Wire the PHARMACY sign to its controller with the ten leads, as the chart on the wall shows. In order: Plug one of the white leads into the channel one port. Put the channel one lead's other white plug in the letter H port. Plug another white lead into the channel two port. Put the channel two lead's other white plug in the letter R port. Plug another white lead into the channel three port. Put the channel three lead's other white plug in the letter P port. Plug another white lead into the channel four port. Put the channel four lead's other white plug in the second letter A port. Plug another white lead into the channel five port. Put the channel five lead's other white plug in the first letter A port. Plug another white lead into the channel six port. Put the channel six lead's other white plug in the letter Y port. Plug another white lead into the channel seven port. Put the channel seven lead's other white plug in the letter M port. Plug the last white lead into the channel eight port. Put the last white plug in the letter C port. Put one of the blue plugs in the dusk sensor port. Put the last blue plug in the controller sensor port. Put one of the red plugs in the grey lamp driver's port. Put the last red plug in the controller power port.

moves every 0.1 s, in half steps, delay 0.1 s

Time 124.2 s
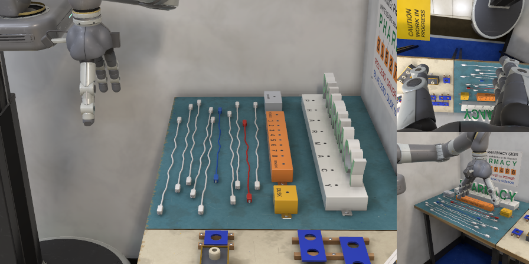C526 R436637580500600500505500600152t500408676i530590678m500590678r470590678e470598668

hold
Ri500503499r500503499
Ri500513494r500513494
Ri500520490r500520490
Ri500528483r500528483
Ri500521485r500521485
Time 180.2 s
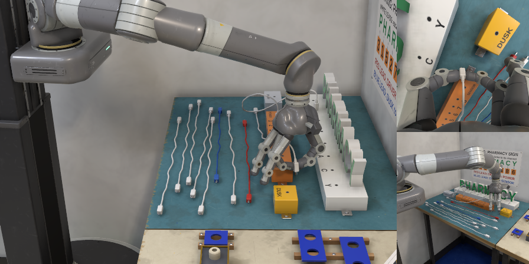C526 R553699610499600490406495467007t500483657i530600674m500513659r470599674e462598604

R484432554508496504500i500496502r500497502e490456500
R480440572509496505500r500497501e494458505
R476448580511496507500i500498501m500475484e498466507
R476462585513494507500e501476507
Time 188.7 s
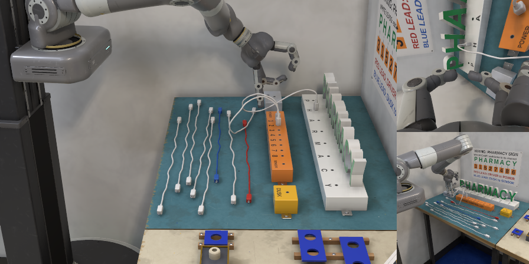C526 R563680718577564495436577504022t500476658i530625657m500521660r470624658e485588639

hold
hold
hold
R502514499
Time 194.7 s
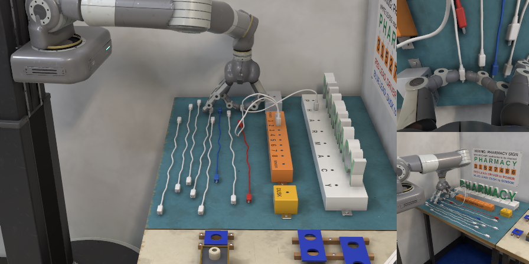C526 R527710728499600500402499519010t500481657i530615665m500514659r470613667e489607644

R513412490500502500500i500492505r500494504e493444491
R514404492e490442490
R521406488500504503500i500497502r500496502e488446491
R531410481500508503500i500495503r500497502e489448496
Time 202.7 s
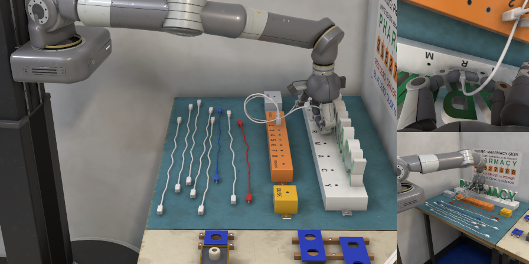C526 R580701667503600506484495599006t500483657i530625657m500513659r470626655e486606637

hold
R500512500
R499520498
R499524498
R500526500
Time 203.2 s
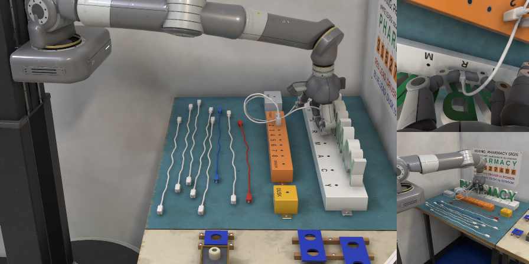C526 R580702667503600506484495599007t500483657i530625657m500513659r470626655e486607637

R500524500
R499514498
R499504498
R499496498
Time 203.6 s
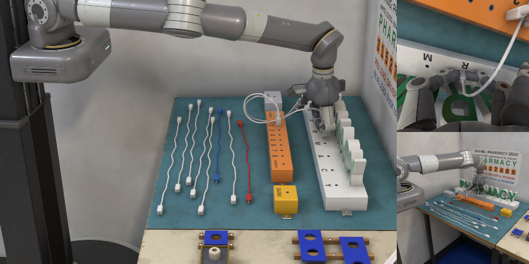C526 R580703667504600506484495599007t500484657i530625657m500513659r470626655e487608637

R499496498
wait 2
Rt500508496i500501499m500486493
Rt500500499i500499500m500499500
Rt500498500i500500501m500501500
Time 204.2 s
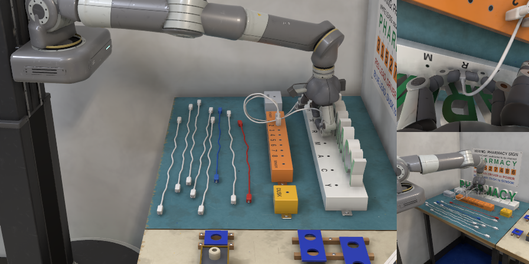C526 R580703667503600506484495599007t500484657i530625657m500513659r470626655e487607637

Rt500497500m500502500
Rt500497499m500503499
Rt500495500m500505499
Rt500496500m500505499r500499501
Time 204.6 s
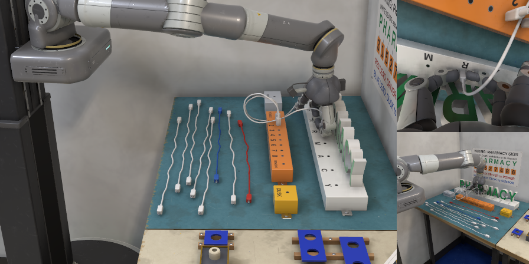C526 R580703667503600506484495599012t500481657i530625657m500516660r470626655e486607637

Rm500504501
Rt500499501m500501501
Rr500499501
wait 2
R504472502501500492500
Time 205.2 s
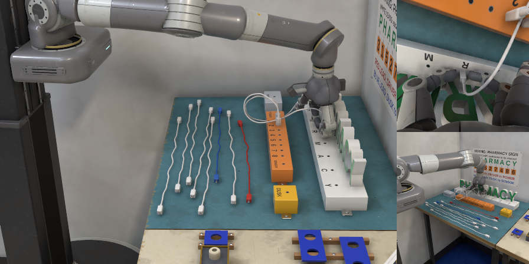C526 R580703667503600506484495599021t500477658i530625657m500521660r470625657e486607637

R508440504500500484500
R508414507489502486500
R506406511474504490500e502424522
R512402516462504494500e512426557
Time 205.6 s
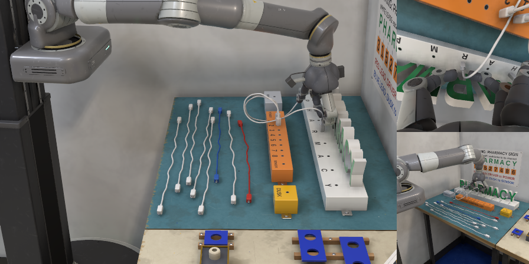C526 R581694667510599505484497599021t500477658i530625657m500521660r470625657e484597633

R518404514455504498500e522438589
R529408510449504500500e528460616
R533416510447502501500e529486625
R523422500448498502500
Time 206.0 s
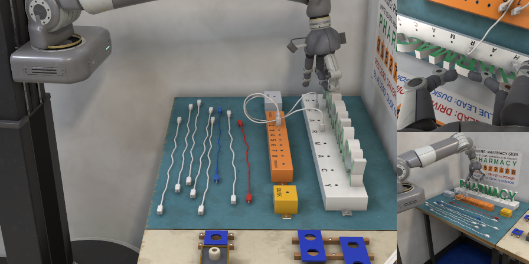C526 R586670669515594471487531594021t500477658i530625657m500521660r470625657e488584650

R504430482454494503500
R476458460477486506500
R453492443499480511500
R439508429510478513500e456452389
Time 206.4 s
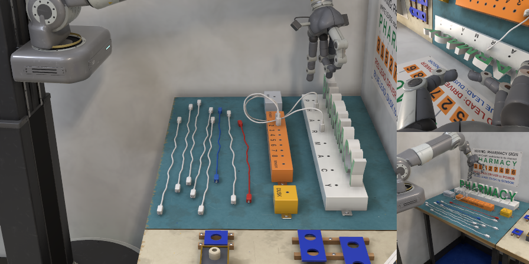C526 R587656666515582445481557580021t500477658i530625657m500521660r470625657e489578662

R430512428517476515500e443460377
R427514427520474515500e436470377
R426514423520472515500e431478384
R426514423518472516500e427490392
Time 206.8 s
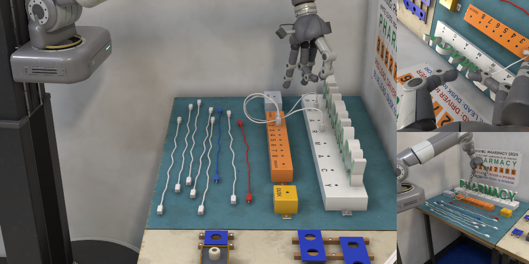C526 R572658650516589457461546580021t500477658i530625657m500521660r470625657e477569636

R428514425518474516500e425500399
R428516425521474517500e424510404
R426514423521474517500e422518411
R426516423520474515500e424526420
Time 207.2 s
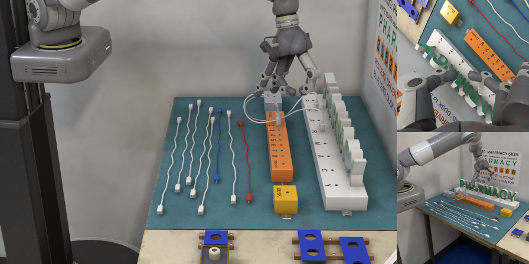C526 R558661636514594470442532575021t500477658i530625657m500521660r470625657e460568613

R429520426518474516500e426530429
R432528426517476515500e432536436
R433538428516478513500e435542444
R435546431513482510500e442546452
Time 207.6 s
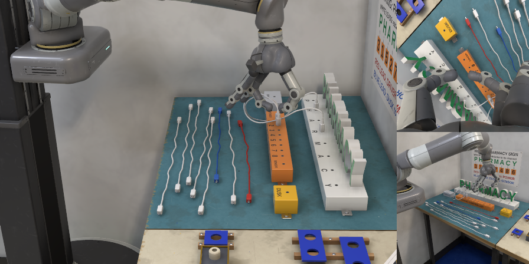C526 R539666618507599487423513563021t500477658i530625657m500521660r470625657e443574597

R439554436510486510500e447548458
R442560439509486508500e452548464
R442564439509486508500e452550469
R444564442508488507500e456550473
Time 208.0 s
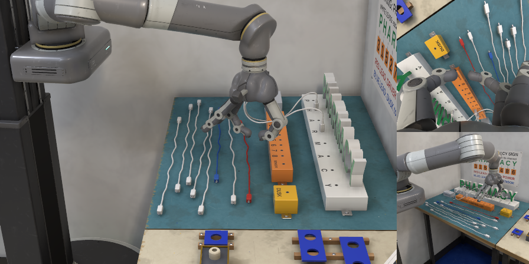C526 R525678603501600496415502553021t500477658i530625657m500521660r470625657e431584587

R447564445507490505500e459552477
R458568457505492506500e472550484
R475572474502496503500e487550490
R489570489501498502500e499544496
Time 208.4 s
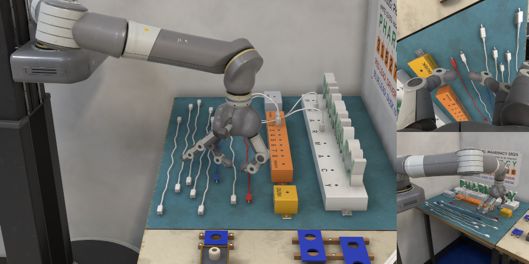C526 R515691592497600502411496546021t500477658i530625657m500521660r470625657e422596582

R496560495e504536499
R500540500e504528499
hold
hold
